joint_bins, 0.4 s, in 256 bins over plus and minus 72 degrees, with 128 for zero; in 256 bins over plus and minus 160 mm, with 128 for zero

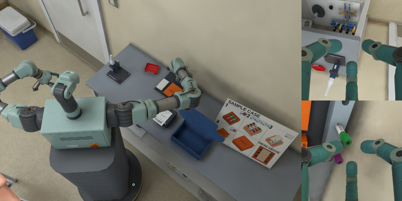R joints 58 75 -74 91 -149 79 -125, 486 -608 123, 28 -37 -88, 53 -70 47, 31, tips 0 -24 147, 20 11 146, -20 12 146. L joints 62 65 -67 121 111 -83 -24, 423 236 184, 12 -40 -91, 19 91 -38, 33, tips 0 25 147, 21 -12 146, -21 -12 146. Torso joints 490. Base. Camera -481 -303 1533, 49 -3 -87, -6 -100 1

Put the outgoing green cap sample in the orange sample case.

124 125 128 123 128 121 131 55 128 128 128 128 128 128 128 128 128 128 128 128 128 128 128 128 60 128 128 128 128 128 128 128 128 128 128 128 128 128
